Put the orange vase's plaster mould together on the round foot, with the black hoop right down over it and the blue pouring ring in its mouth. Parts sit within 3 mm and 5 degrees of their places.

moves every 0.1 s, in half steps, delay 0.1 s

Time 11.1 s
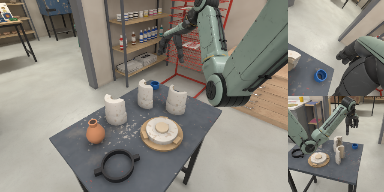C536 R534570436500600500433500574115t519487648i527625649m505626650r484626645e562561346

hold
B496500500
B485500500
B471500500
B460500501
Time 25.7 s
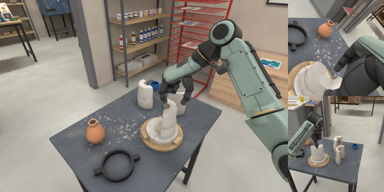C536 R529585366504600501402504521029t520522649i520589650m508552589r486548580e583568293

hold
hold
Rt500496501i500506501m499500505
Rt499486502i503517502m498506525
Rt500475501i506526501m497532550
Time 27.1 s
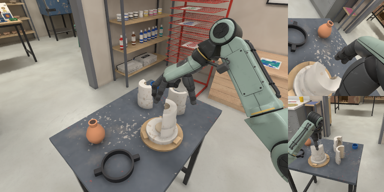C536 R529585366504600501402504521115t519487647i531622650m508626650r486548580e582568293

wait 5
R495498509500496500500t500508501i500498500m500496500
R489498521500492500500t500512501i500494500m500493500
R480500535500488502500t500513501i500492499m500490500
R474500551500482502500t500511500i500493498m500489500
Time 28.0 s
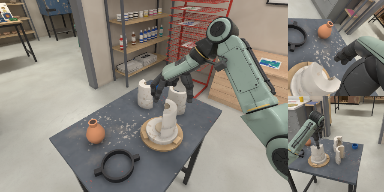C536 R528585369504600501401504516102t519497649i530616651m508620650r486548580e581568296

R465500568500476502500t500511500i500493499m500489500
R458502579500472502500t500511500i500492500m500489500
R457504582500470502500t500511500i500491500m500490500
R457506582500470502500t500511500i500490500m500490500
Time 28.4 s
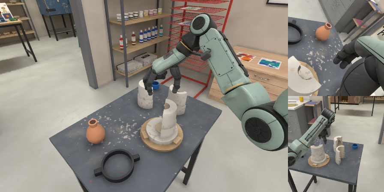C536 R519586384503600501400503497076t519511649i530606650m508606650r486548580e575564314

R458508577500472502500t500510500i500490500m500489500
R461510571502474502500t500502500i500489500m500489500
R465512568502476502500t500501500i500495500m500495500
R469512560502480502500t500502500i500495500m500496500
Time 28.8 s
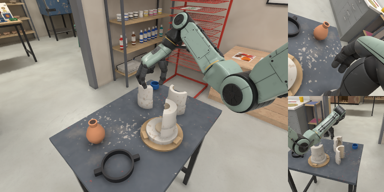C536 R510588401502600500403502475054t519519649i530593650m508592650r486548580e567554334

R470512554502480502500
R472512550502482502500t500501500i500499500
R475512547500484502500t500499500
R477512543500484502500t500501500i500499500
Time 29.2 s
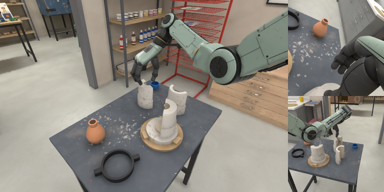C536 R504591413501600500408501461050t519521649i530590650m508590650r486548580e561542349

R483508534502488502500t501508499i500496500m500497499r500501498
R489504521502492500500t501514498i500493499m500494499r500500496
R495502509t500499500i500501500m500501500r500500501
hold
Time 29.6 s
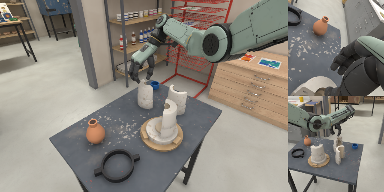C536 R500592420500600499412500453036t520530647i530585649m508586649r486548577e556531359

hold
hold
R500510500
R500522502
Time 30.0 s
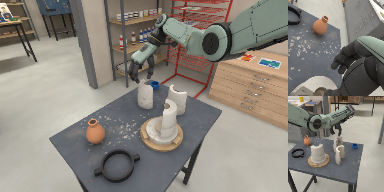C536 R500593420500600500412500453048t519523648i530590650m508590649r486548580e556530359

R500530502
R500534502
R500534500
R500530500
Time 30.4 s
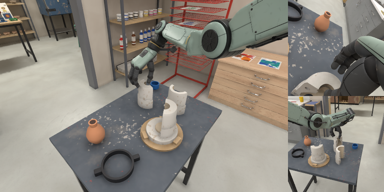C536 R500600420500600500412500453048t519523648i530590650m508590649r486548580e556529360

R500524500
R500518500
hold
R500502500
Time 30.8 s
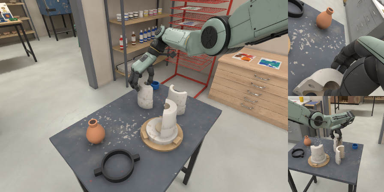C536 R500605420500600500412500453048t519523648i530590650m508590649r486548580e555527362

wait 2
R500502500t500503500i500497500m500497500
R500504500t500505500i500496500m500496500
R498502500500500502500i500496500m500496500
Rt500504500i500496500m500496500
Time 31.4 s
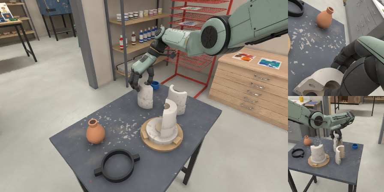C536 R500605420500600500412500453043t520525648i530587650m508587649r486548580e555527362

Rt500503500i500496500m500496500
Rt500503500i500496500m500496500
Rt500503500i500496500m500496500
Rt500504500i500496500m500496500
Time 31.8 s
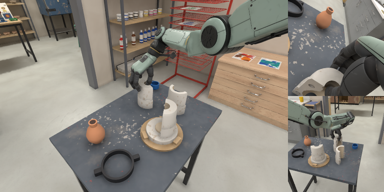C536 R500605420499600500412499453034t520529648i530582650m508582649r486548580e555527362

Rt500504500i500496500m500496500
Rt500499500i501500500m500501500
Rt500509498i500496499m500497499r500500498
Rt501520495i499491498m500492497r500500496
Rt502527491i498487496m500488495
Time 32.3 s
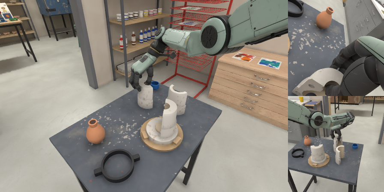C536 R500605420499600500412499453028t520532648i531579650m508580649r486548579e555527362

R500498500r500500496
R500486498t503526492i498485496m499487496r500500497
R500472498502502498500r500500497
R501464492502504498500r500501497
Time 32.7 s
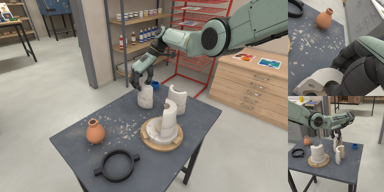C536 R500604420500600500411500454026t520534648i531578650m508579649r486548574e556528361

R503462480500506500500i498486496m500487495r500501497
R504464472500510500500
R505472464500514498500t503527491m500488495r500501497
R507480456498516500500
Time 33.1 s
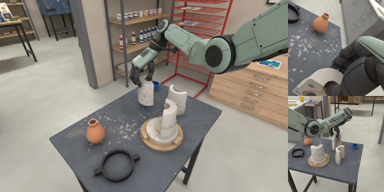C536 R501596416500600501409501459025t520533648i531578650m508578650r486549571e558537354

R507484453498518500500
R508482449500520500500r500501498
R509480441500522500500
R512478435498524500500
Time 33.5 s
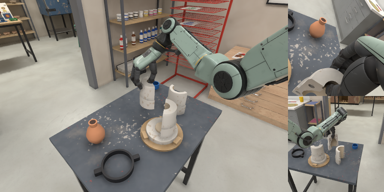C536 R503593405500600501404500474025t520533648i531578650m508578650r486551568e562549341

R512480431498526500500
R511482425500530500500
R512488419500532500500
R513494417498532500500
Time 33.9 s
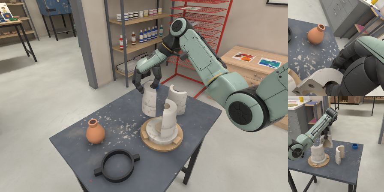C536 R505589389500600501400500496025t520533648i531578650m508578650r486551567e568559323

R514500423498528500500
R510506437498524500500
R507508455498518500500
R504508472500510500500
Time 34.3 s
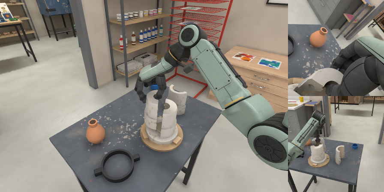C536 R508590373500600500401500517025t520533648i531578650m508578650r486551567e575566305

R502504486500506500500
R501500494
hold
hold
R504506499
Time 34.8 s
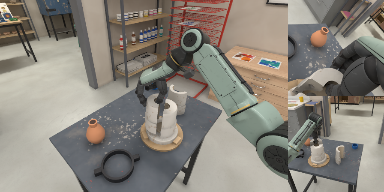C536 R508591370500600500402500521025t520533648i531578650m508578650r486551567e577567299

R508516499
R510522500
R512520498
R515512496502502500500
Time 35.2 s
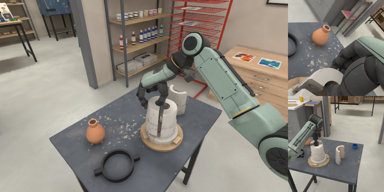C536 R510594370500600500402500520025t520533648i531578650m508578650r486551567e578567298

R517504496
R515500496
R510498498
R506498499
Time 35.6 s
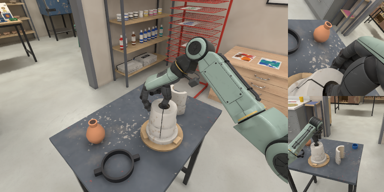C536 R513597369500600501402500521025t520533648i531578650m508578650r486551567e580568295

hold
hold
R502500500t502514497i499493498m500494498
R502502500t501500500i500499500m500499500
Rt500499500i500501500m500501500
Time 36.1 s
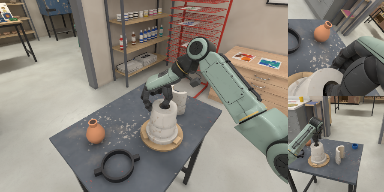C536 R513597369500600501402500521026t520533648i531578650m508578650r486551567e580568295

hold
Rt500499500i500501500m500501500
hold
Rt500495500i500505500m500504500r500500501
Ri499506500m500506500r500498506
Ri499505499r500499506
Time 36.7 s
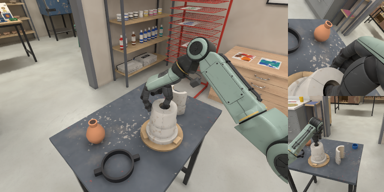C536 R514597369500600501402500521033t520530649i531582650m508582650r486551567e581568295

R498498500i500501500m500502500r500499507
R498486500r500499506
R500472500i500499500m500499500r500499506
R500458500
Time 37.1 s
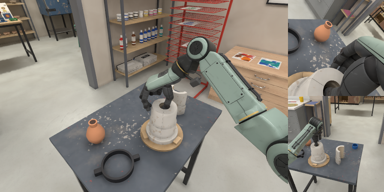C536 R514596369500600501402500521040t520527649i531586650m508586650r486549576e580568295

R500450500
R500458500
R500472500
R500486500t499500500
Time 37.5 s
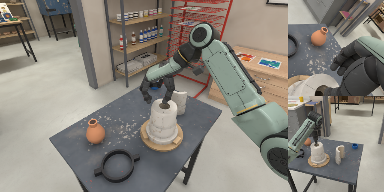C536 R514586369500600501402500521040t520527649i531585650m508585650r486549580e579567298

hold
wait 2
Rt500496501i499506501m500495497
Rt500484503i496518503m499480484
Rt500471501i493529501m499469462
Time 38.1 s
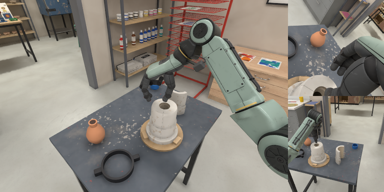C536 R514584369500600501402500521041t519526649i530587650m508584649r486549580e578567299

Rt501469498i493527498m500475452
Rt501477496i493520495m501488464
Rm501499481
Rt500495499m500500491
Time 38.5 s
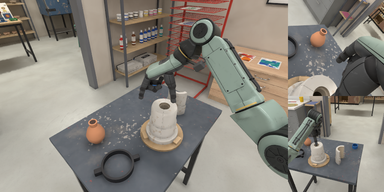C536 R514584369500600501402500521075t520492649i522620650m507552599r486549580e578567299

hold
Ri500501500m500500498
hold
hold
hold
